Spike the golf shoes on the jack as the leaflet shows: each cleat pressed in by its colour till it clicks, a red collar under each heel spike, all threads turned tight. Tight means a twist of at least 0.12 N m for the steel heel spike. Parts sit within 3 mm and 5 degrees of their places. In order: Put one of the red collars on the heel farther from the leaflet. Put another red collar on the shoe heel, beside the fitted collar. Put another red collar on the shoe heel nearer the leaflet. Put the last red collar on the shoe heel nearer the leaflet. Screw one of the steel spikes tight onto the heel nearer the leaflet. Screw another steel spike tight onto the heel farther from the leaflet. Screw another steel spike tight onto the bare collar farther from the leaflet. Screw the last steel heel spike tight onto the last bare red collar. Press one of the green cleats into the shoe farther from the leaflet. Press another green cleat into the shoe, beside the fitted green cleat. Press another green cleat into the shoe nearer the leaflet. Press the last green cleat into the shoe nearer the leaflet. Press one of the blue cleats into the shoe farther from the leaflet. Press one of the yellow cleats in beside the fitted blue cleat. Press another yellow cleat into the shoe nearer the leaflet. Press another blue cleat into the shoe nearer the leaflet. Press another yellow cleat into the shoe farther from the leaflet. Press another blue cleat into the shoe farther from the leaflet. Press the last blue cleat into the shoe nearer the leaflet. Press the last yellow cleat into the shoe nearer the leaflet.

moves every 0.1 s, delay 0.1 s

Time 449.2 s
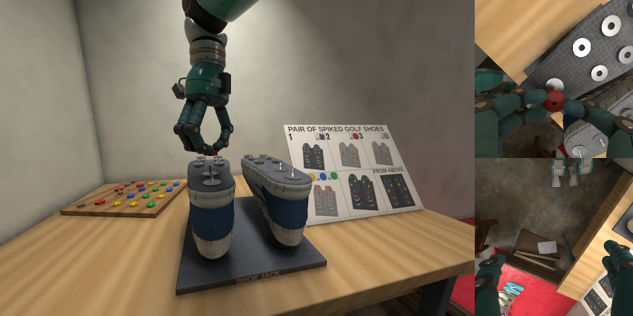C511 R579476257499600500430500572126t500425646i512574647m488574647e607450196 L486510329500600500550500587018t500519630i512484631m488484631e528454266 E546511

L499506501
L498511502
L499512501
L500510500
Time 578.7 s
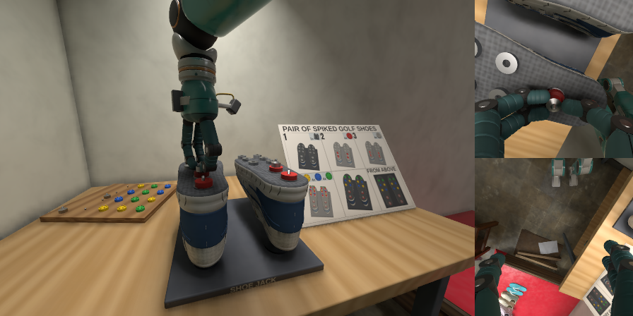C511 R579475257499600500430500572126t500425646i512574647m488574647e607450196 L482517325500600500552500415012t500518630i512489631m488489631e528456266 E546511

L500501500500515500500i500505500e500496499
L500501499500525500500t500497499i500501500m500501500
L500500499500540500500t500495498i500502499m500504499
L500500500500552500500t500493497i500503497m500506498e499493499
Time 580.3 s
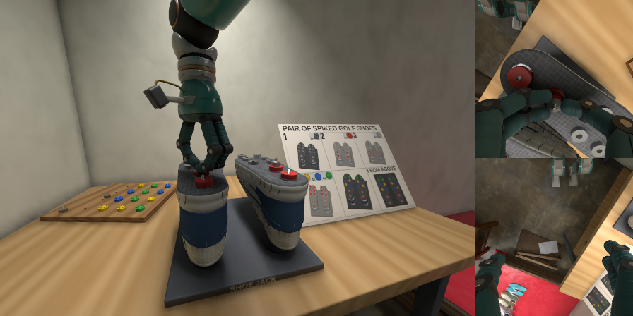C511 R580475257499600500430500572126t500425646i512574647m488574647e607450196 L482517325500600500439500579010t500516629i512489631m488489631e526443265 E546511

L500500502500559500500e497490501
L500500502500558500500
L500500502500558500500e496488501
L500500502500559500500
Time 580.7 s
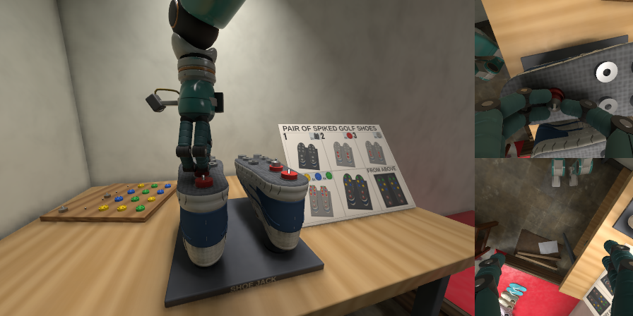C511 R580475257499600500430500572126t500425646i512574647m488574647e607450196 L482517325500600500512500599010t500516629i512489631m488489631e525440266 E546511

L500500502500559500500
L500500502500559500500e495487501
L500500502500559500500
L500500501500558499500
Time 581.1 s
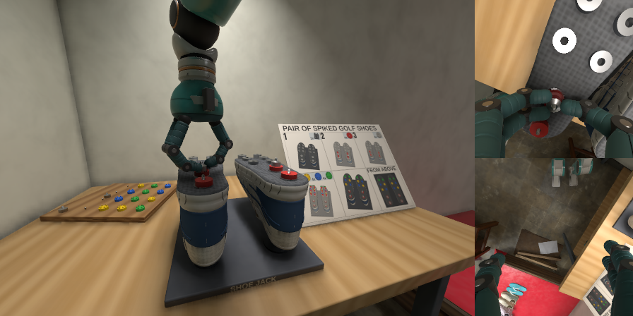C511 R579475257499600500430500572126t500425646i512574647m488574647e607450196 L482517325500600499590501544010t500516629i512490631m488489631e522434266 E546511

L500500501500558499500
L500500501501559500500e493485501
L500500501501559500500
L500500501500554500500
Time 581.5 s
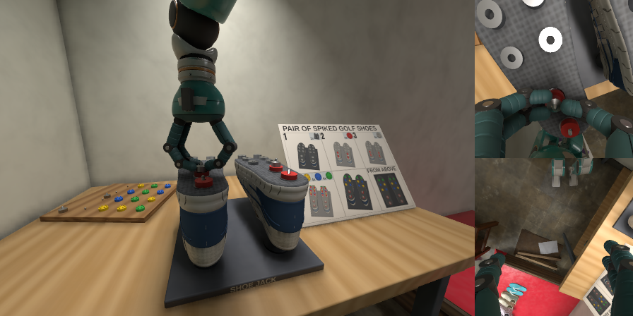C511 R579475257499600500430500572126t500425646i512574647m488574647e607450196 L482517325500600500591500458010t500516629i512490631m488489631e519428267 E546511

L500500501499534500500
L500500501500512500500
hold
hold
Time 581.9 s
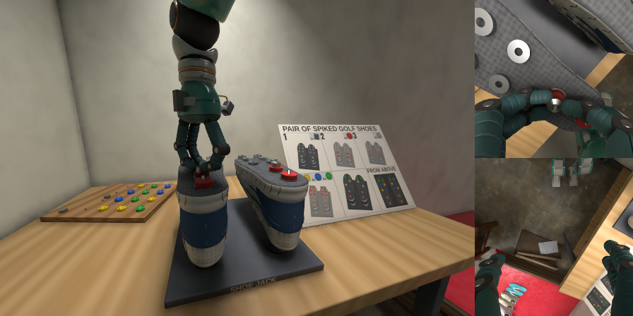C511 R580475257499600500430500572126t500425646i512574647m488574647e607450196 L482517325500600500574500433010t500517629i512490631m488489631e518426267 E546511

Lt500497499i500503498m500503498
L500499500500498500500t500501500i500501500m500501500
L500500500500493500500t500502500i500498500m500498500
L500500500500486499500t500503500i500497500m500497500
L500500500500469499500t500503500i500495500m500495500
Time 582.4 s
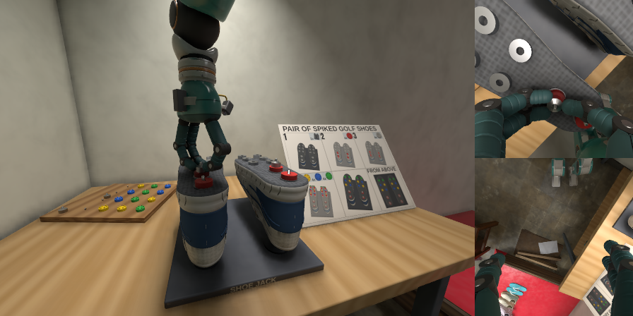C511 R579475257499600500430500572126t500425646i512574647m488574647e607450196 L482517325500600500577501436012t500518629i512490631m488489631e518427267 E546511

L500500500500452500500t500503500
L500500500500445500500t500500499i500495500m500496500e506513499
L500500500500445500500t500498500
L500500500500444500500
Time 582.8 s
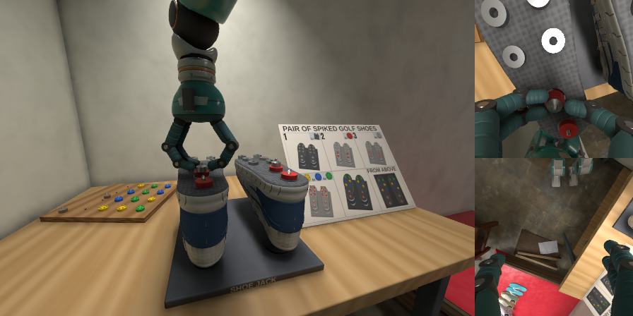C511 R579475257499600500430500572126t500425646i512574647m488574647e607450196 L482517325500600501600500494019t500521629i512485631m488484631e521431266 E546511

L500500500500444500500e505510498
L500501500500444500500
L500500500500444500500
L500500500500444500500e504510499
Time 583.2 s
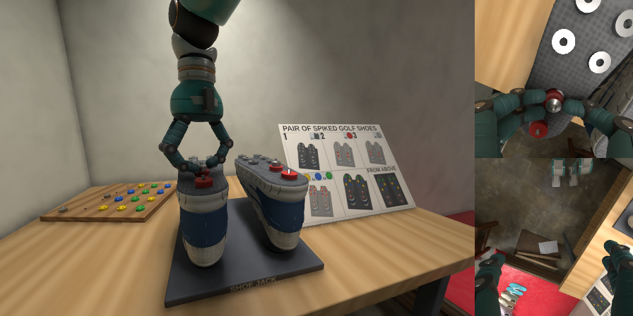C511 R579475257499600500430500572126t500425646i512574647m488574647e607450196 L482517325500600500571500571019t500519629i512483631m488483631e523436266 E546511

L500500500500444500500
L500500500500444500500
L500500500500444500500e503508500
L500500500500445500500
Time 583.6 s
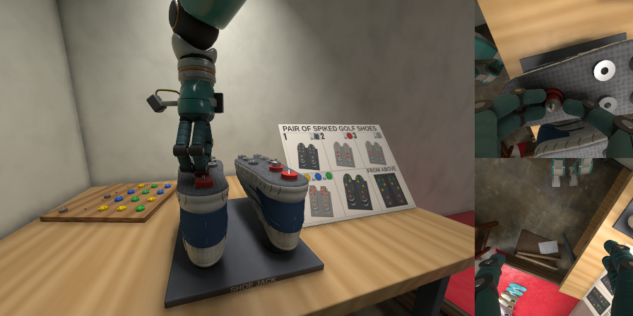C511 R580475257499600500430500572126t500425646i512574647m488574647e607450196 L482517325500600500494500600019t500519629i512483631m488483631e525441266 E546511

L500500500500444500500
L500500500500444500500e502508500
L500501500500444500500
L500500500500444500500e502506500
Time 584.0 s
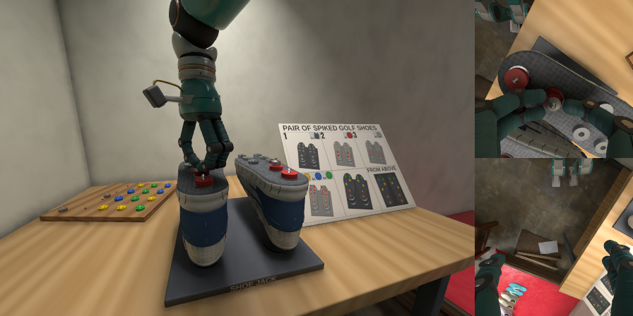C511 R579475257499600500430500572126t500425646i512574647m488574647e607450196 L482517325500600500421500562019t500519629i512483631m488483631e526445266 E546511

L500501500500444500500
L500500500500444500500
L500500500500444500500e501506500
L500500500500444500500
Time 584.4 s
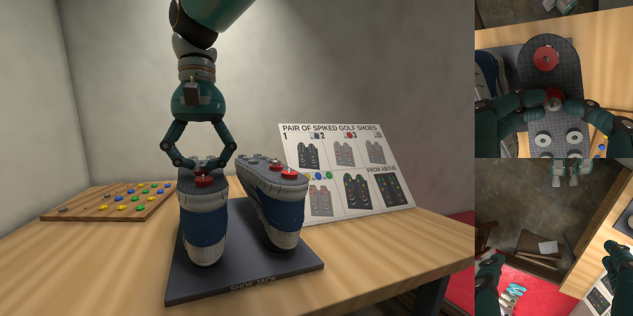C511 R579475257499600500430500572126t500425646i512574647m488574647e607450196 L482517325500600500402500482019t500519629i512483631m488483631e527448266 E546511

L500500500500444500500
L500501500500445500500e502507500
L500500500500444500500
L500500500500444500500e501505500
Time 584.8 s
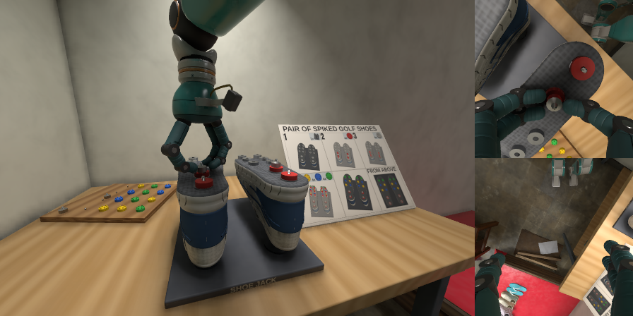C511 R580475257499600500430500572126t500425646i512574647m488574647e607450196 L482517325500600500457500410019t500519629i512483631m488483631e528453266 E546511

L500500500500448500500
L500500500500468500500
L500500500500489500500
L501500500500498500500
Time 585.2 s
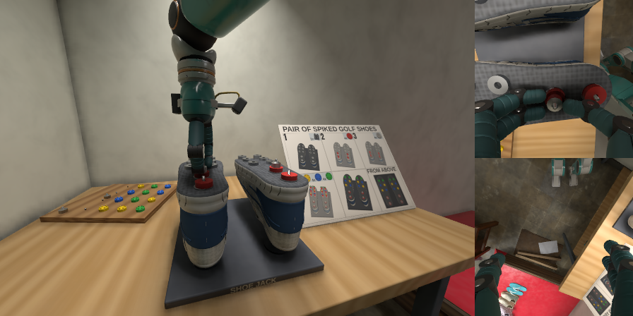C511 R579475257499600500430500572126t500425646i512574647m488574647e607450196 L482517325500600500515500401019t500519629i512483631m488483631e528455266 E546511

hold
L500500500
Lt500495500i500505500m500505500
Lt500494500
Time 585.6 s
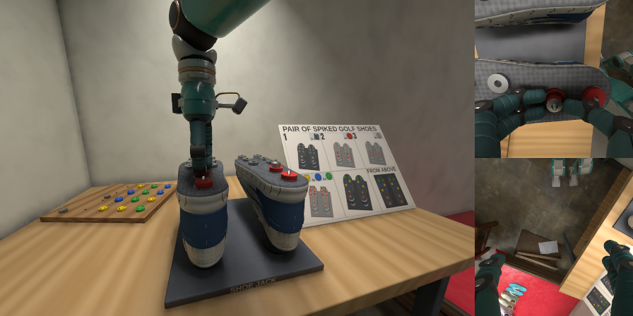C511 R579475257499600500430500572126t500425646i512574647m488574647e607450196 L482517325500600500517500401019t500519629i512483631m488483631e528455266 E546511

Lt500499500i500505500m500506500
L500500501500501500500i500505500m500506500
L500500501500502500500i500505499m500506499
L500500501500504500500i500506499m500500499
